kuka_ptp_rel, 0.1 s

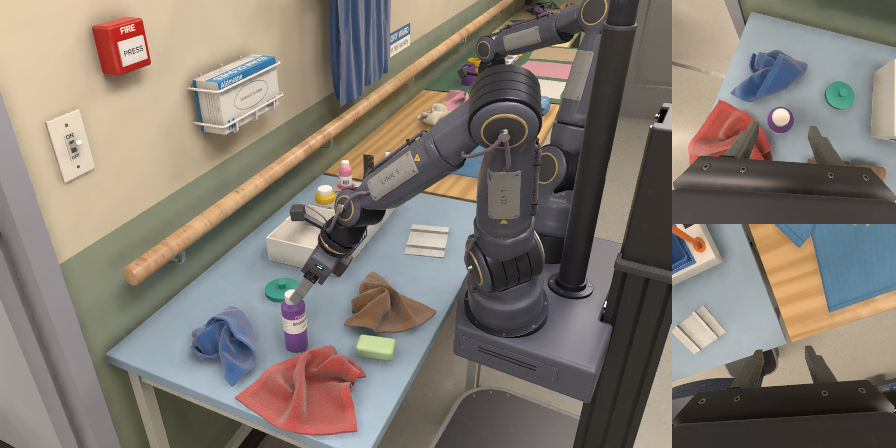R joints 29 -4 3 107 -19 68 -10, 314 -409 223, 0 0 -100, -17 -99 0, 58. L joints -44 -3 -63 130 -53 18 35, 395 355 156, 51 13 -85, 25 -97 1, 69. Torso joints 451. Base. Camera -179 1089 830, 48 -72 -50, -84 -54 -4

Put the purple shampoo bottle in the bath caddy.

L: PTP_REL {A1 0.06, A2 -0.14, A3 0.03, A4 0.03, A5 -0.15, A6 0.06, A7 0.04}
